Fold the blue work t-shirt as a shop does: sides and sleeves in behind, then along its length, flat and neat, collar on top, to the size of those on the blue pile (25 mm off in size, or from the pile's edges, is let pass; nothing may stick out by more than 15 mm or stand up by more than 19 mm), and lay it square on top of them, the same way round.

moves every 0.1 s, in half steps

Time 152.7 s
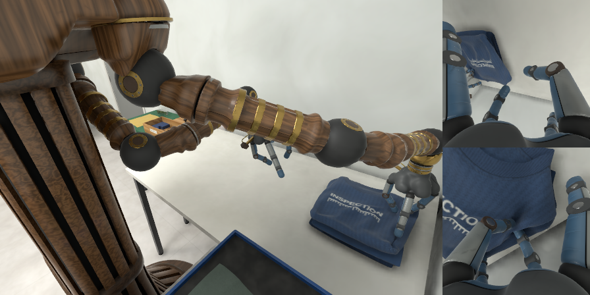C528 R650659400500600500577500436001t500483679i627500672m499504679r371500670e557561360 L546620444542590493410543507051t500535679i640500663m500465679r356500659e435570385

Ri492500504r508500505
Rr509500505
Rr508500504
Ri496500502r506500503
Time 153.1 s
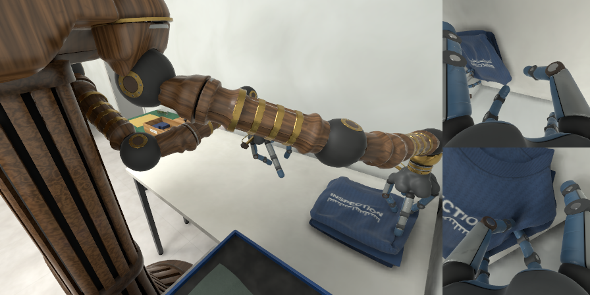C528 R650659400500600500577500436001t500483679i620500675m499504679r380500675e557561360 L546620444542590493410543507051t500535679i640500663m500465679r356500659e435570385

Ri496500502r505500502
hold
hold
R496494500499500498500
R496490500497500497500
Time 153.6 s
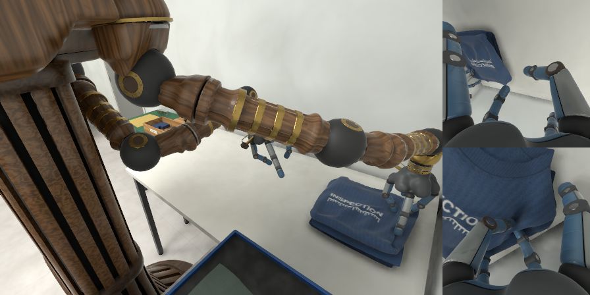C528 R650659400500600500577500436001t500483679i616500677m499504679r384500677e556561359 L546620444542590493410543507051t500535679i640500663m500465679r356500659e435570385

R497486499
R499484498498500496500
R498486496498500494500
R498488496496500495500
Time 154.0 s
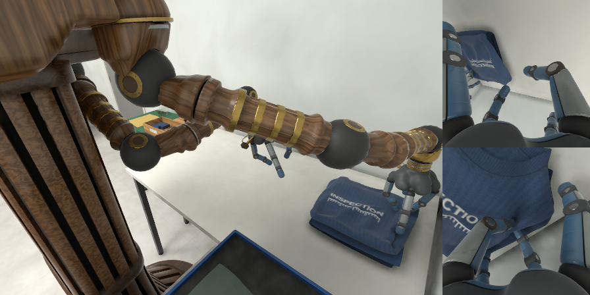C528 R651656399503600498576497436001t500484679i616500677m500504680r384500677e556560357 L546620444542590493410543507051t500535679i640500663m500465679r356500659e435570385

R502488495496500495500
R503490492495500493500e506490504
R505492491495500493500
R505490491495500493500
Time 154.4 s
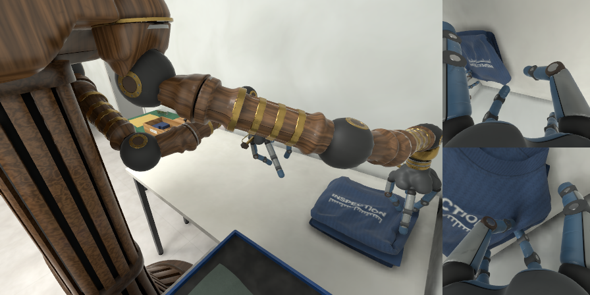C528 R652655398507600494576491436001t500484679i616500677m500504680r384500677e557558355 L546620444542590493410543507051t500535679i640500663m500465679r356500659e435570385

R503494492
R501496493498500496500
hold
hold
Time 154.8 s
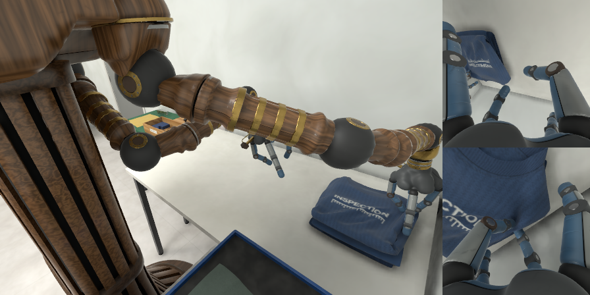C528 R653655397509599493576488436001t500484679i616500677m500504680r384500677e557558354 L546620444542590493410543507051t500535679i640500663m500465679r356500659e435570385

hold
hold
R497500499
R497506499
R497508499
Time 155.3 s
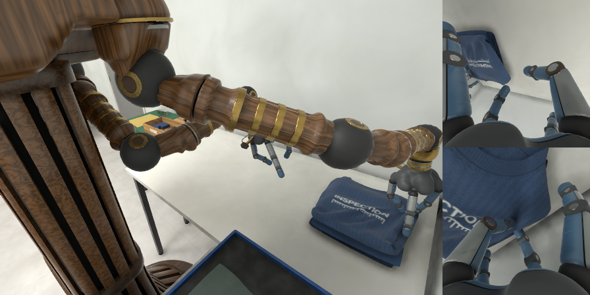C528 R653656396509599493576488436001t500484679i616500677m500504680r384500677e556559355 L546620444542590493410543507051t500535679i640500663m500465679r356500659e435570385

R497506499
hold
hold
R497496499
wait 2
Rt500506496i502500499m500490494r498500499
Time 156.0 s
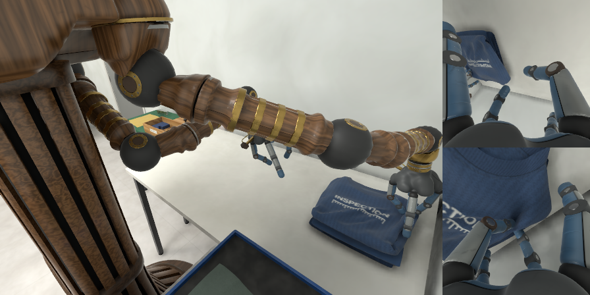C528 R654657396509599493576488436001t500484679i616500677m500504680r384500677e556559355 L546620444542590493410543507051t500535679i640500663m500465679r356500659e435570385

Rt500499498i513500493m500503497r487500493
Rt500490500i520500489m501519500r475500485
Rt500487501i521500487m501525500
Rt500487501i516500489m500524501r484500489
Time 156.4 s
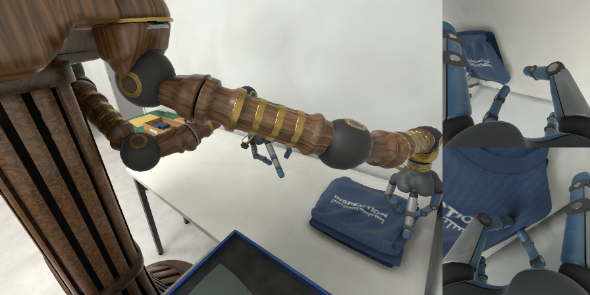C528 R654657396509599493576488436028t500473678i637500665m500521678r362500664e556559355 L546620444542590493410543507051t500535679i640500663m500465679r356500659e435570385

Rt500494501i507500494m500514501r490500492
Ri506500495
Ri505500496m500501500
hold
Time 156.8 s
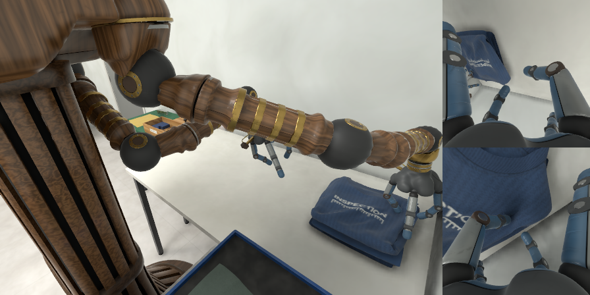C528 R654657396509599493576488436040t500470679i641500662m500530679r355500658e556559355 L546620444542590493410543507051t500535679i640500663m500465679r356500659e435570385

Ri505500496
Ri503500497
Rt500501500
Ri502500498
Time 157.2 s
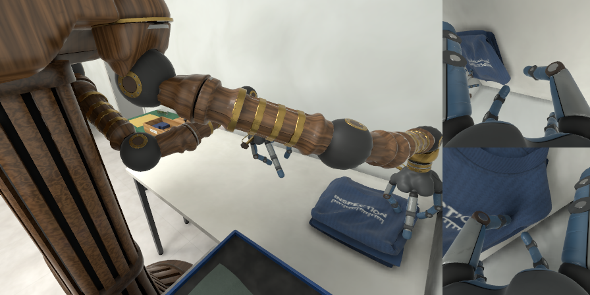C528 R654657396509599493576488436039t500471679i643500660m500529678r354500658e556559355 L546620444542590493410543507051t500535679i640500663m500465679r356500659e435570385

R496486500t500495500i504500496m500505501
R496462500m500505500
R494442500
R489438505
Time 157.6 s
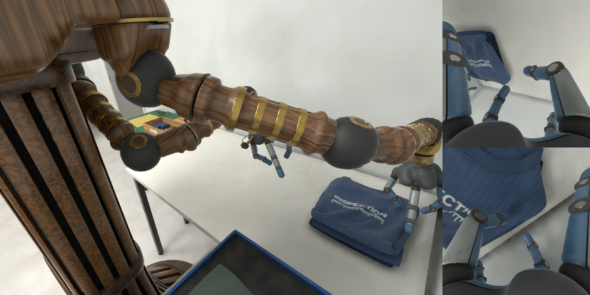C528 R653649396510599492576488436049t500465679i643500660m500534679r354500658e557557352 L546620444542590493410543507051t500535679i640500663m500465679r356500659e435570385

R481440512e506476489
R476444521e507474491
R470450526
R467458529
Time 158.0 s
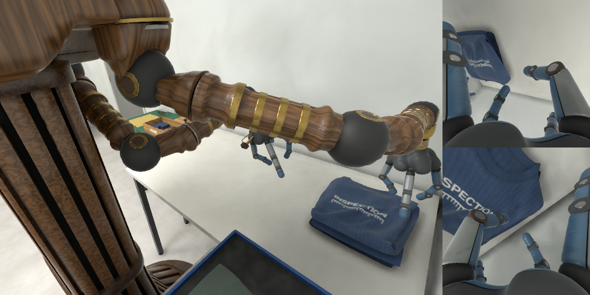C528 R648637401510599492576487436049t500465679i643500660m500534679r354500658e557552346 L546620444542590493410543507051t500535679i640500663m500465679r356500659e435570385

R467464529498502501500
R466470532
R465472536497500499500
R462474538497498497500e504490505
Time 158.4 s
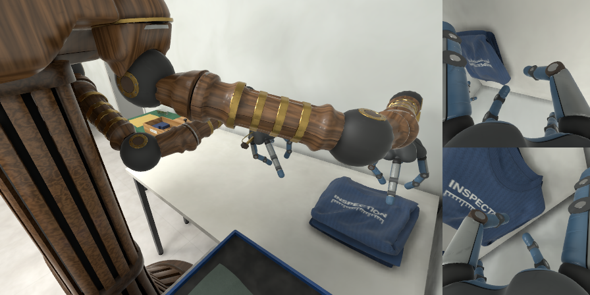C528 R641631409511599491575485436049t500465679i643500660m500534679r354500658e557550345 L546620444542590493410542507051t500535679i640500663m500465679r356500659e435570385

R459476541496500495500e505488507
R455480543495500493500
R453486548495500493500
R452490551493500494500
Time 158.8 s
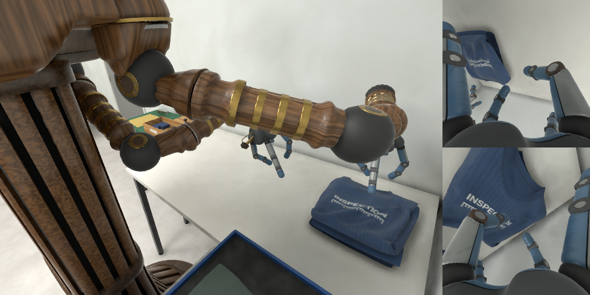C528 R632628419516598487574479437049t500465679i643500660m500534679r354500658e557549345 L546620444542590493410543507051t500535679i640500663m500465679r356500659e435570385

R461492540493500494500
R478496520e505494513
Re503496507
hold
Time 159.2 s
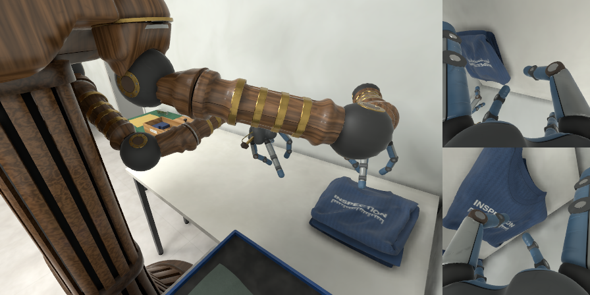C528 R629627423518597484574476437049t500465679i643500660m500534679r354500658e558548347 L546620444542590493410543507051t500535679i640500663m500465679r356500659e435570385

R497498499
hold
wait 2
R498498501
hold
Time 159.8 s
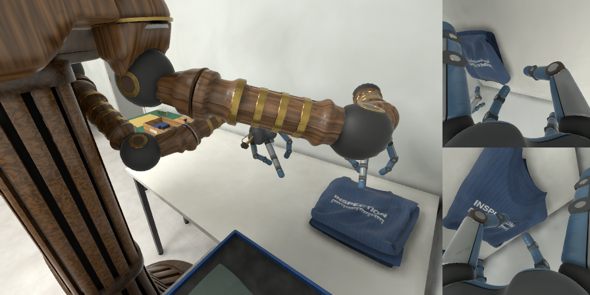C528 R629627423518597484574476437049t500465679i643500660m500534679r354500658e558548347 L546620444542590493410543507051t500535679i640500663m500465679r356500659e435570385

hold
R496496500
R494496502
R488498514499500498500
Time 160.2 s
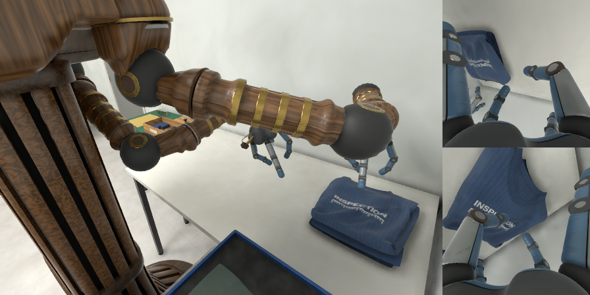C528 R629627423518597484574476437049t500465679i643500660m500534679r354500658e558548348 L546620444542590493410543507051t500535679i640500663m500465679r356500659e435570385

R478500526498500496500
R471504538496500495500
R467508544496500495500e506506534
R466512549496500495500e505508539
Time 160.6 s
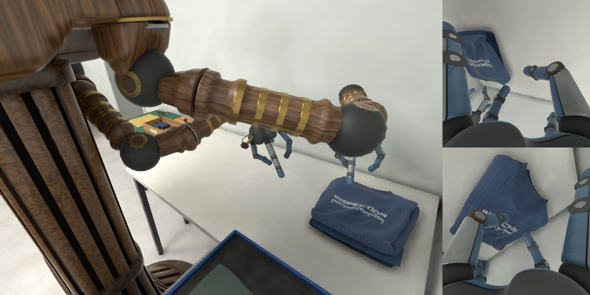C528 R623629432521596482573472438049t500465679i643500660m500534679r354500658e559550352 L546620444542590493410543507051t500535679i640500663m500465679r356500659e435570385

R464514550496500495500e504512542
R461520551495500493500e503514544
R461522551495500493500e502514547
R462526549495500493500e501516549
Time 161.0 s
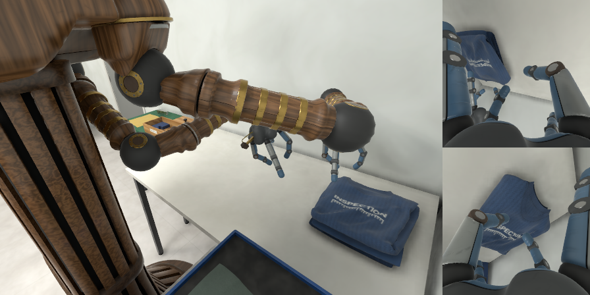C528 R616634443526594478572466439049t500465679i643500660m500534679r354500658e560552361 L546620444542590493410543507051t500535679i640500663m500465679r356500659e435570385

R465530545494500492500e499518550
R466536543492498490500e497520549
R467538540492498490500e496522552
R471540534494500492500e494524548
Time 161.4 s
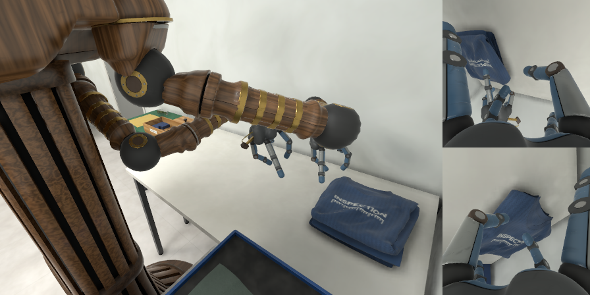C528 R610642451531591473570459441049t500465679i643500660m500534679r354500658e559556372 L546620444542590493410543507051t500535679i640500663m500465679r356500659e435570385

R474540530495500493500e491524545
R478538524495500493500e491522541
R480532519495500493500
R487518510
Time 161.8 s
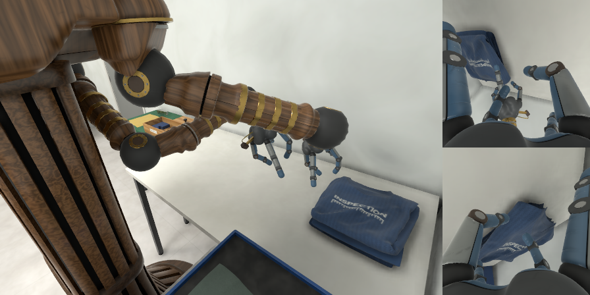C528 R605651457535588469567453443049t500465679i643500660m500534679r354500658e558561380 L546620444542590493410543507051t500535679i640500663m500465679r356500659e435570384

hold
R497496499
hold
hold
hold
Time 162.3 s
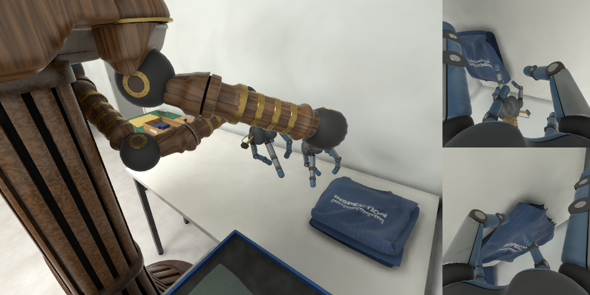C528 R605651457536588469567453443049t500465679i643500660m500534679r354500658e558561381 L546620444542590493410543507051t500535679i640500663m500465679r356500659e435570384

R506482489503498501500t500501500i503500497m500499500 L494498496m500502499r498500498
R517466478503496503500t500504498i501500499m500495498r502500502 L491498493t500496498i505500496m500508497r499500499
R523454467504494505500t500502500i503500497m500499500r499500500 L489498489t500498500i506500495m500503500r498500498
R522452465505492507500t500502499i503500497m500498499r500500501e509472455 L491498489t500497499i505500496m500505498r498500498
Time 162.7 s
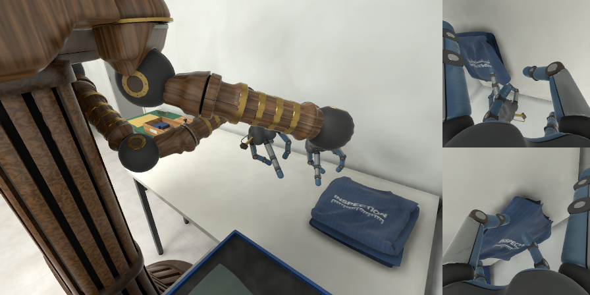C528 R608647455535589472569455444045t500467678i642500661m500532678r355500658e559558374 L545620443542590493410543507045t500533678i641500662m500469678r357500660e433571383

R524450460506492508500t500504499i501500499m500495498r504500503e510468450 L492498490t500492497i499500500m500511495r501500501
R525452455506492508500t500500501i504500496m500501500r500500499 L492498490t500501500i502500498m500500501r497500497
R525458451506492508500t500502499i503500497m500497499r501500501 L494498490t500498499i499500501m500505499r499500499
R525468446506492508500t500498501i505500495m500503502r497500497 L495498487t500504503i503500497m500492504r496500496
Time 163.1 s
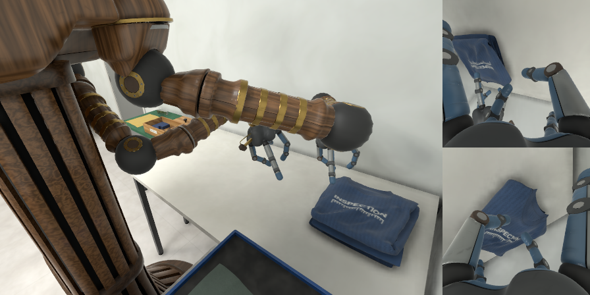C528 R614637445531592478575462447041t500469678i641500662m500530677r357500659e560552361 L544620440542590493410543507036t500530677i644500659m500474676r357500661e432571382

R524480438505488507500i503500497e494486440 L495498487r495500496
R522488432502484506500i503500497e491486437 L495498487m500494502
R518492423502484504500e486490430 L499502481501500502500i505500496r496500496
R512496415502482504500i506500494r499500500e480494422 L503506475i505500496r499500499
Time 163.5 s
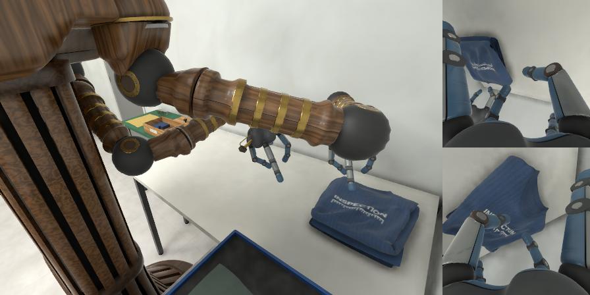C528 R619633429529594484583467455044t500468679i639500663m500532678r355500657e557549346 L544621437541591493410542507044t500532679i641500662m500468679r354500657e431571381

R508496406502482504500i507500494e475492415 L510508468503500501500
R504494401502482504500e470492413 L516514461503500503500
R499494399502482504500i503500497e464494413 L522520454
R493496401502482506500i503500497e460490415 L526522452503500501500
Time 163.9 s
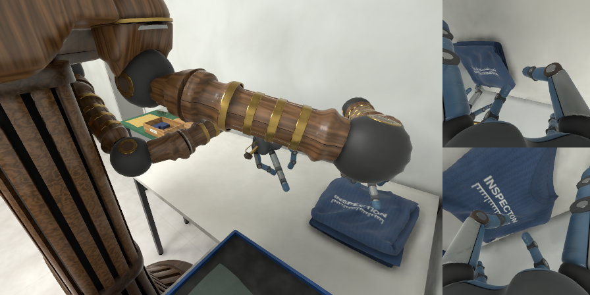C528 R621633408528595490590470467044t500468679i644500659m500532679r354500657e550547326 L548624429540592494409540508045t500532679i646500658m500468679r354500657e430571380

R487496406502482506500 L527524452503500501500
R483496412500482504500i503500497 L530526453503500501500
R478498422499482503500i505500496 L532526456501500502500e515490511
R476500432501482502500 L531526461501500502500e518488512
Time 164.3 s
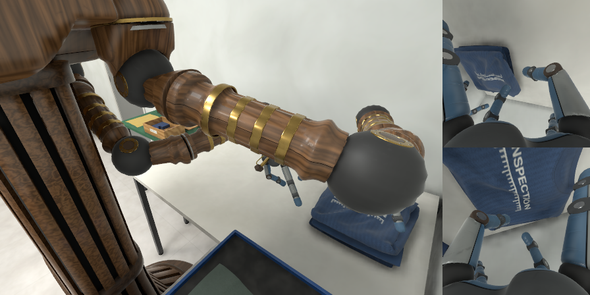C528 R618632391527596494594473479044t500468679i642500661m500532679r354500657e540545309 L554629419538592496408538509045t500532679i646500658m500468679r354500657e432570381

R472510438501482497500 L528528464e517494515
R470522443500484496500 L527530467e516498517
R468534448500486496500 L526532470
R469540452500486494500e456514462 L527534471
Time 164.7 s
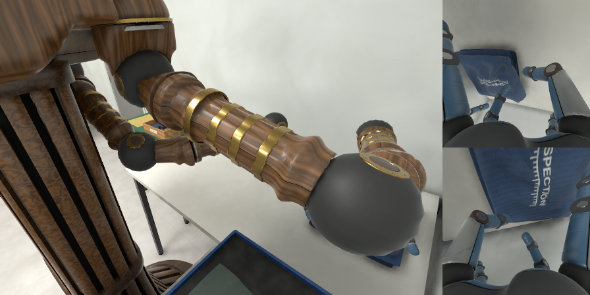C528 R612636378529596498595471491044t500468679i645500659m500532679r354500657e529546297 L561636411537593497408537509045t500532679i646500658m500468679r354500657e435569384

R471544458500486494500e467496468 L527538471
R471544462498488496500e486462476 L527540471
R472540468498488496500e500444485 L527544471
R474532474500490496500e502450490 L526540474
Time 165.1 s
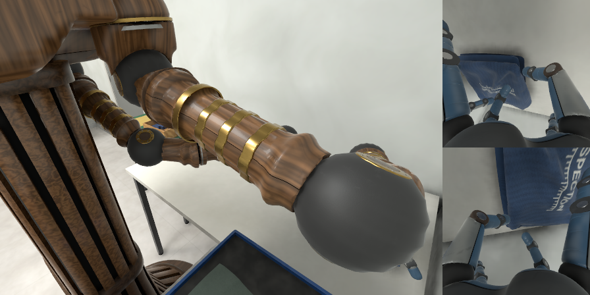C528 R606647368534594501594466503044t500468679i645500659m500532679r354500657e525540291 L569647404537593497407537509045t500532679i646500658m500468679r354500657e440569390

R482518484e500474494 L513526484
hold
hold
hold
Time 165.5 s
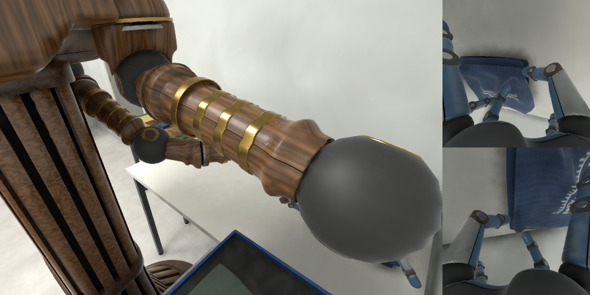C528 R604650366535594502594465504044t500468679i645500659m500532679r354500657e524536290 L571650402537593496408537509045t500532679i646500658m500468679r354500657e441569392

hold
hold
hold
L496496502
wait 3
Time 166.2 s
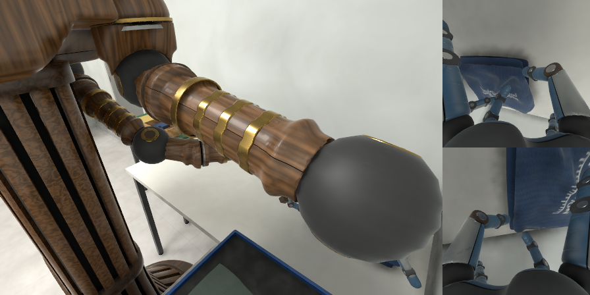C528 R604650366534594502594466504044t500468679i645500659m500532679r354500657e524536290 L571650402537593496408538509045t500532679i646500658m500468679r354500657e441569392

R502506499e510498509 L502506499
R506514500e520492516 L507514497
R510520502e526488522 L512522497
R510522502e521498519 L512524497
